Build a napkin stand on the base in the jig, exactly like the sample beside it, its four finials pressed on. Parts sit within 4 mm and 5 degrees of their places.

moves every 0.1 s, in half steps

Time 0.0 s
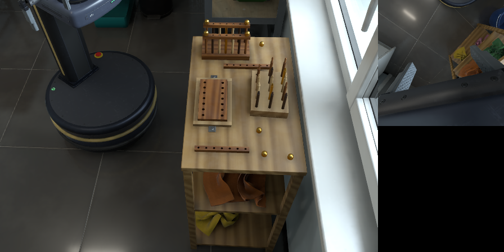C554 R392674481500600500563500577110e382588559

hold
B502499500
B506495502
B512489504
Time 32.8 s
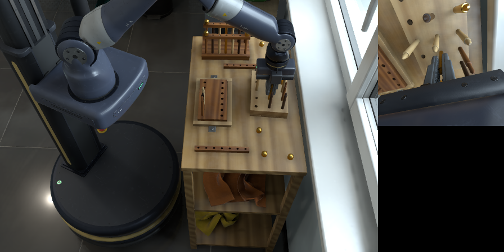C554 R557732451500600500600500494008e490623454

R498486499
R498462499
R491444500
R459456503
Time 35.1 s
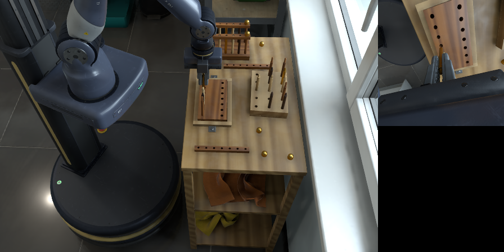C554 R503723456500600500600500494008e456595456

hold
hold
R498516499
R499532497
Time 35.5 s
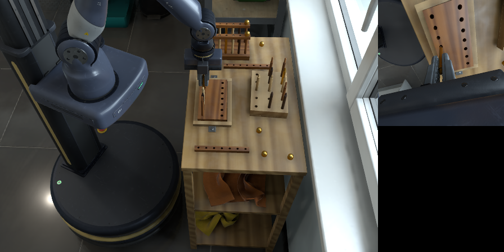C554 R503725456500600500600500494008e457595456

R499532497
R498522499
R498512499
R498504499
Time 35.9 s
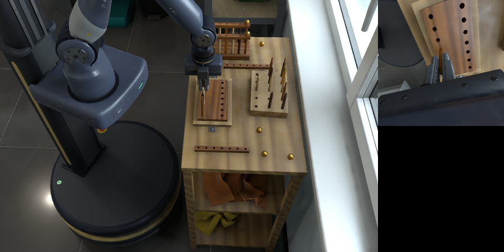C554 R503730456500600500600500494008e462598456

R498498499
hold
hold
R498510499
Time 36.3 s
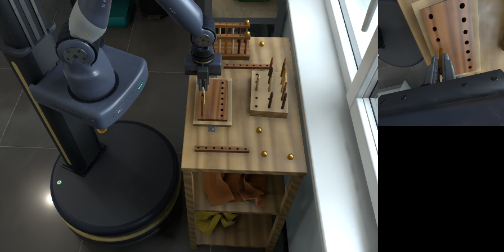C554 R503730456500600500600500494008e462598456

R498520499500500500514
R498514499
hold
hold
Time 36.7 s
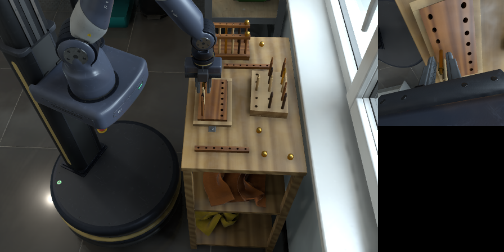C554 R503732456500600500600500494022e464599456

hold
R498494499
R498486499
R500466500
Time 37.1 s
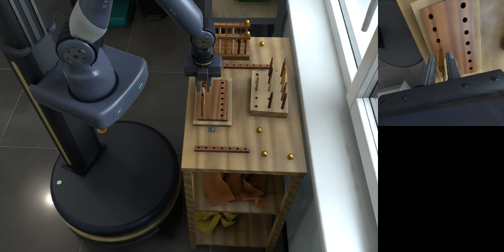C554 R503730456500600500600500494022e463599456

R500444500
R501422498
R507414499
R538424504
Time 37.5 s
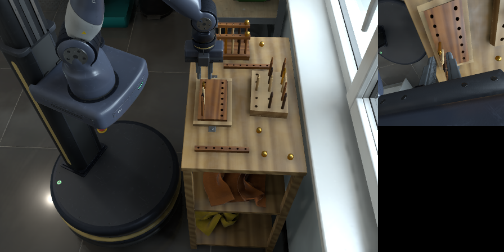C554 R505714456500600500600500494022e451592456

R570446510
R592482511
R603512510
R607526512
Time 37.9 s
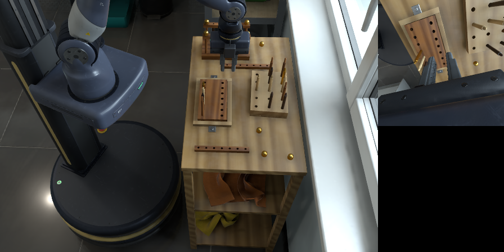C554 R525711459499600500600501494022e460597457

R606526513
R593522512
R575518508
R555512505
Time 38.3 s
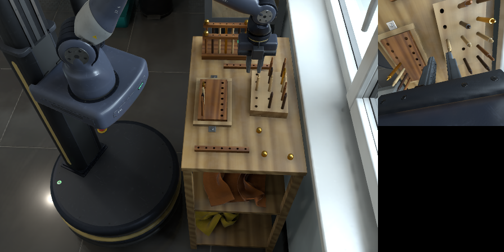C554 R544716461499600500600501494022e476608459

R536508503
R517502501
hold
hold
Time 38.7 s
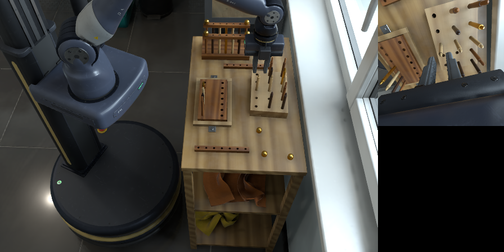C554 R548717462500600500600500494022e479611459

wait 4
R496498498
hold
hold
hold
R498520499
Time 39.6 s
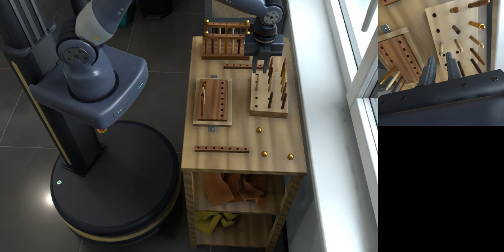C554 R548717462500600500600500494022e479611459

R498544499
R498558499
R498556499
R496542498
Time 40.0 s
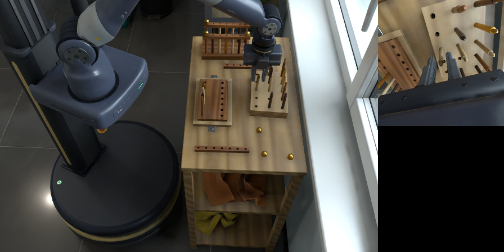C554 R548726462500600500600500494022e484616459

R496524498
R496510498
R498502499
hold
R498498499500500500478
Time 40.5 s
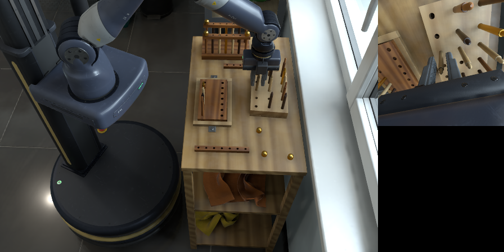C554 R548732462500600500600500494022e485617459

hold
hold
hold
hold
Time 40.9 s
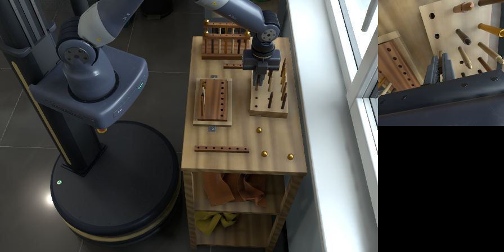C554 R548732462500600500600500494008e485617459

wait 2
R498494499
R498486499
R498462499
R491444500
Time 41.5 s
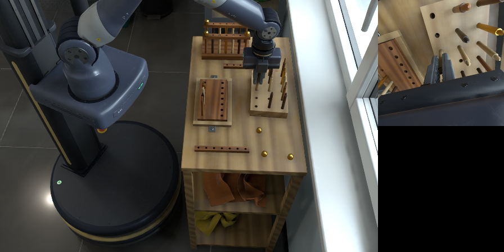C554 R548730462500600500600500494008e484615459

R458458501
R420484501
R401496501
R396498501
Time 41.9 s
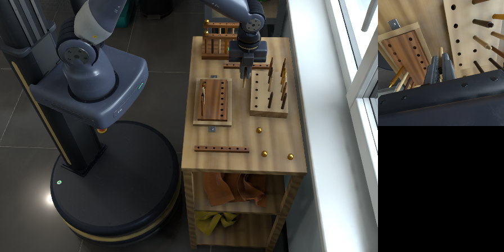C554 R534723462500600500600500494008e474606459

R394498500
R397498499
R408498500
R422498502
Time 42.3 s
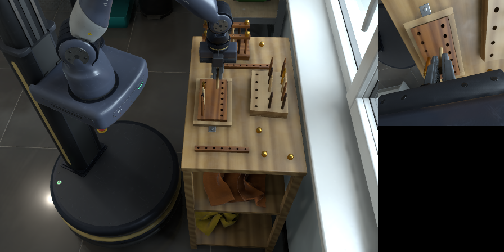C554 R512723462500600500600500494008e461598459

R440498501
R461498500
R481500498
hold
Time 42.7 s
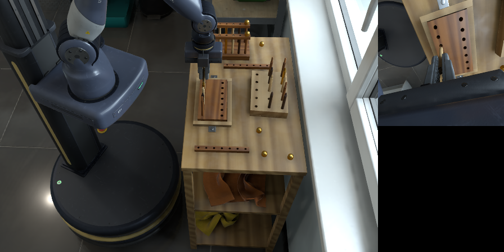C554 R503723462500600500600500494008e456595459

hold
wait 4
R500500500
hold
hold
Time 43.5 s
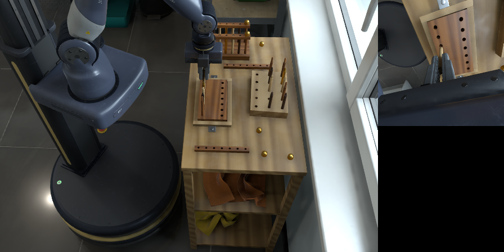C554 R504723462500600500600500494008e457595459

hold
R498516499
R497532497
R499532497
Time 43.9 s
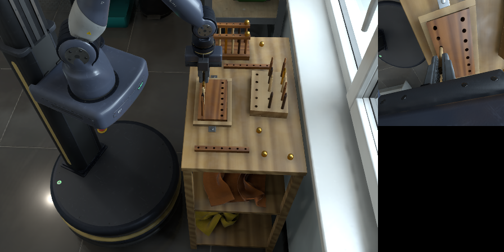C554 R503726462500600500600500494008e460597459

R498522499
R498510499
hold
R498500499
hold
R498500499
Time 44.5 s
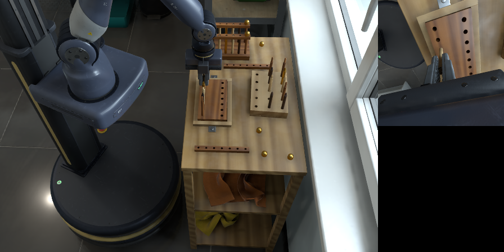C554 R504730462500600500600500494008e462598459

R498510499
R498518499500500500514
R498514499
hold
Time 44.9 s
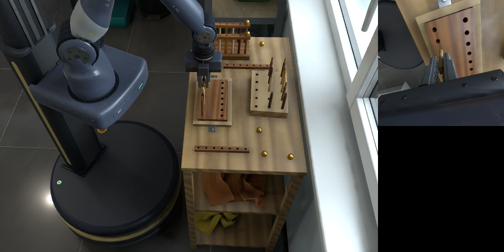C554 R503732462500600499600500494018e465600460

hold
hold
R498492499
R498484499
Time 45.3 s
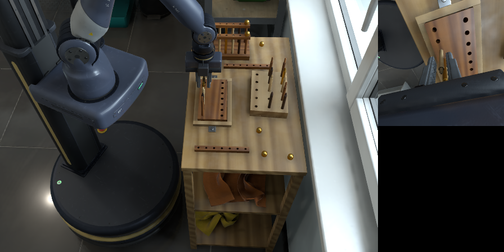C554 R503732462500600499600500494022e464599460

R498466499
R501446498
R503424499
R506412501
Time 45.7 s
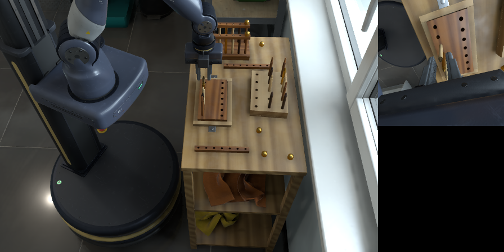C554 R504721462500600499600500494022e455594459

R535422505
R567442509
R592478509
R602506512
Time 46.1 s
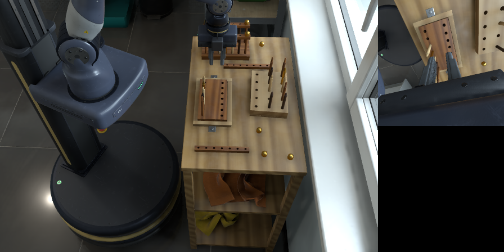C554 R516709464500600499600500494022e455594459

R606520513
R606520513
R607522512
R602520512
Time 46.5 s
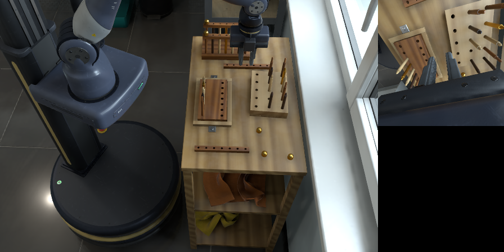C554 R540713467499600499600501494022e473605461

R592516511
R577514509
R555510505
R533506504
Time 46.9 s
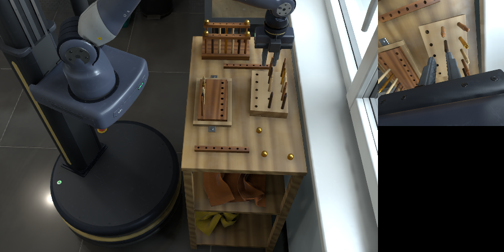C554 R557717469499600499600501494022e485617463

R516500503
hold
R498498499
hold
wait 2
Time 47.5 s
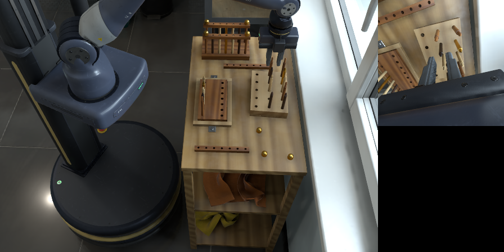C554 R560717469500600500600500494022e486619463

R496498498
hold
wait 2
R496520498
R496542498
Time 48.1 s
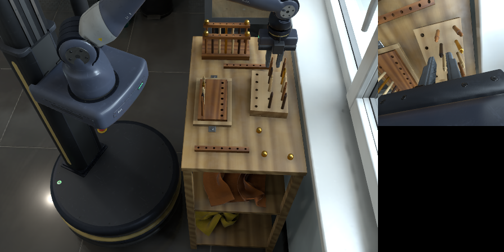C554 R559718469500600500600500494022e486619463

R498556499
R498556499
R497542501
R497524501
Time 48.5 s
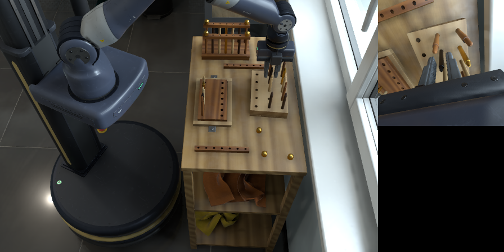C554 R559730469500600500600500494022e490624463

R498510499
hold
hold
R498496499501500498478
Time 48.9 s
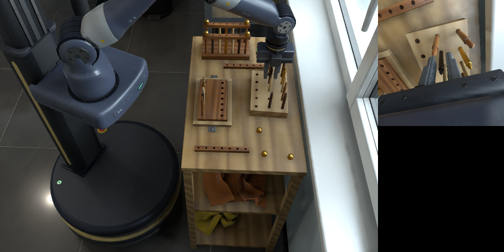C554 R559731469500600500600500494020e491625463

hold
hold
hold
hold
R498494499
